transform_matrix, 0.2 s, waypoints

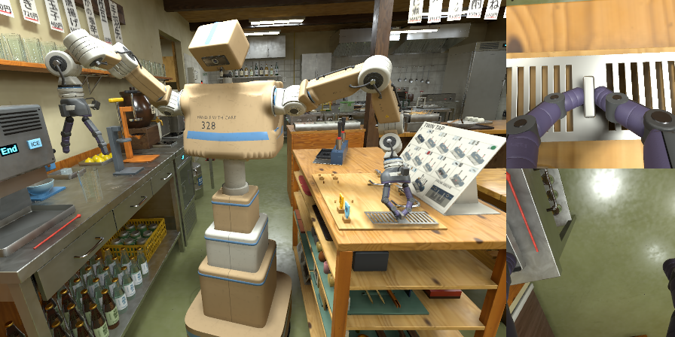R 489 -282 1140, 0 0 -100, 0 100 0, 126, tips 0 -74 146, 0 74 147. L 203 650 886, 49 11 -87, 23 -97 0, 4, tips 0 9 146, 0 -11 146. Base. Camera 1066 415 1296, -91 -28 -30, -28 96 -4
right matrix: -1.000 -0.001 -0.002 0.489 -0.001 1.000 -0.002 -0.282 0.002 -0.002 -1.000 1.140; gripper: 0.126; thumb: 0.000 -0.074 0.146; index: 0.000 0.074 0.147
left matrix: 0.843 0.227 0.487 0.203 0.198 -0.974 0.112 0.650 0.500 0.002 -0.866 0.886; gripper: 0.004; thumb: 0.000 0.009 0.146; index: 0.000 -0.011 0.146
base: 0.000 0.000 0.000

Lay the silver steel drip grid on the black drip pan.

right matrix: -1.000 -0.001 -0.002 0.489 -0.001 1.000 -0.001 -0.282 0.002 -0.001 -1.000 1.140
left matrix: 0.838 0.236 0.492 0.197 0.204 -0.972 0.119 0.653 0.506 0.001 -0.862 0.925; gripper: 0.000; thumb: 0.000 -0.011 0.135; index: 0.000 0.018 0.130
